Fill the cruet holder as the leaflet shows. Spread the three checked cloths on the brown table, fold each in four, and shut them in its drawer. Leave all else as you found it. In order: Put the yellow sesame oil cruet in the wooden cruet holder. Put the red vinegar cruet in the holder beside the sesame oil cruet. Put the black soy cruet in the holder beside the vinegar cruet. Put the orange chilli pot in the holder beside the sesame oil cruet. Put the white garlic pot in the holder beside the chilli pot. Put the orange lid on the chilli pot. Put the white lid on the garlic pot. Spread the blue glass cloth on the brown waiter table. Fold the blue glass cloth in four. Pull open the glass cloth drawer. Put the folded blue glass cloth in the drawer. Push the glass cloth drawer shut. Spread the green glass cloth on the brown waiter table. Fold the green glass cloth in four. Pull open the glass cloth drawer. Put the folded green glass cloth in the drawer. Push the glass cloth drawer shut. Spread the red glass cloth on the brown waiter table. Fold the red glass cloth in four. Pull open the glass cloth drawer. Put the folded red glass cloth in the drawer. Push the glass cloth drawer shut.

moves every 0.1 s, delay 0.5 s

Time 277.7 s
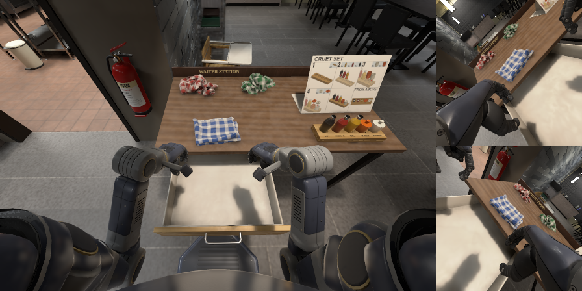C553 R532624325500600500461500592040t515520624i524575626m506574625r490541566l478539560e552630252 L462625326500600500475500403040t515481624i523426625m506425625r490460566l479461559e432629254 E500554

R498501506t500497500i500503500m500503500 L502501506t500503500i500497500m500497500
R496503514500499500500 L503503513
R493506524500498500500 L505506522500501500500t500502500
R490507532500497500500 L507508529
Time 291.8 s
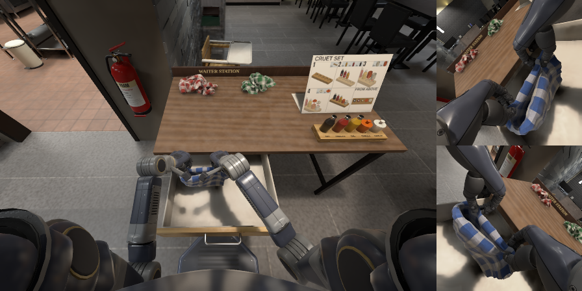C553 R495659337500600500459500591000t516543623i522555624m507552625r489543556l478542551e551630256 L460659338501600500459500409000t518458624i523443625m507447625r490457556l478458551e445630243 E500554

R500513486 L501513486
R501513486 L501513486
R501513485 L500513485
R500513485 L500513485
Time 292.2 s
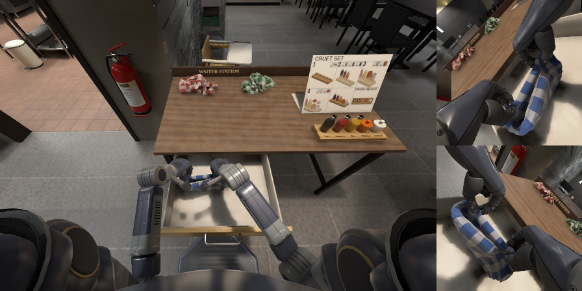C553 R495664332500600500460500591000t516543623i522555624m507552625r489543556l478542551e551630247 L460664333501600500459500409000t518458624i523443625m507447625r490457556l478458551e451628235 E500554

R500514486 L500513486
R500514486e496496483 L500513486
R500513486 L501513486
R500512486 L501514486e501494487
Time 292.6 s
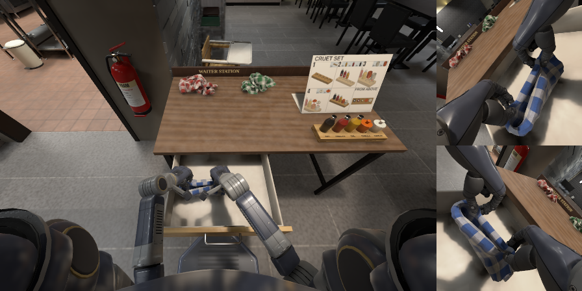C553 R495671326500600500460500591000t516543623i522555624m507552625r489543556l478542551e550630240 L460671326501600500459500409000t518458624i523443625m507447625r490457556l478458551e456626228 E500554

R501513486 L500513486e495495486
R500513485 L500513486e495495487
R500513486 L500514486
R500514487 L500514487
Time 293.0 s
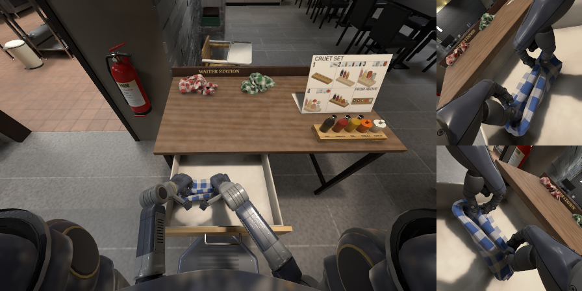C553 R495677320500600500460500591000t516543623i522555624m507552625r489543556l478542551e549628232 L460677320501600500459500409000t518458624i523443625m507447625r490457556l478458551e460623223 E500554

R500515487 L501514487
R500514489 L500514488
R500512490 L500512491
R501509492 L500510492
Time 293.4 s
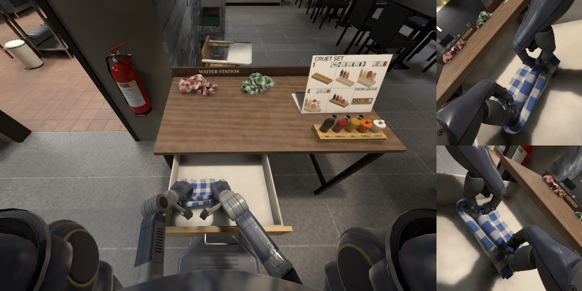C553 R495683314500600500460500591000t516543623i522555624m507552625r489543556l478542551e549626226 L460683314501600500459500409000t518458624i523443625m507447625r490457556l478458551e459621217 E500554

R501506495 L500506495
R500504497 L500503497
R500502499
hold
